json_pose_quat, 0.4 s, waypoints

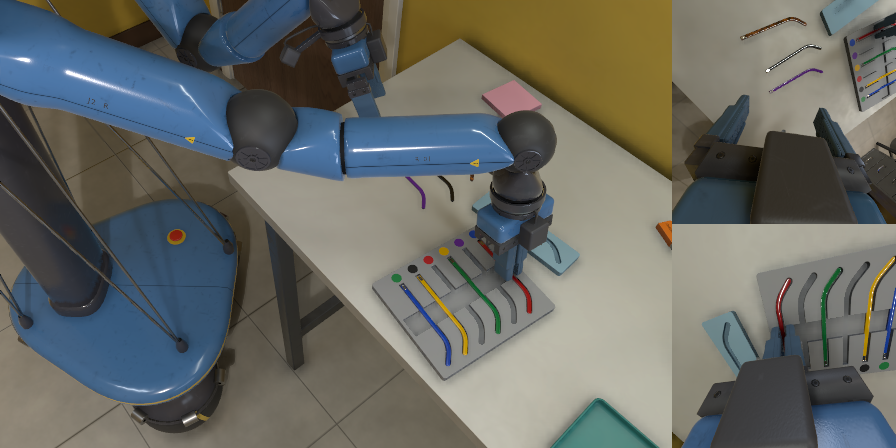R 754 -275 22, 12 -17 -98, -83 -56 0, 8. L 559 -44 111, 36 -20 -91, -4 -98 20, 94. Camera 514 -757 784, -1 59 -81, 100 2 0
{"right": {"position": [0.754, -0.275, 0.022], "rotation": [0.048, 0.877, -0.469, 0.092], "gripper": 0.008}, "left": {"position": [0.559, -0.044, 0.111], "rotation": [0.101, 0.978, 0.001, 0.184], "gripper": 0.094}}

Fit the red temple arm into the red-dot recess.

{"right": {"position": [0.754, -0.275, 0.030], "rotation": [0.049, 0.877, -0.469, 0.091], "gripper": 0.009}, "left": {"position": [0.560, -0.044, 0.110]}}
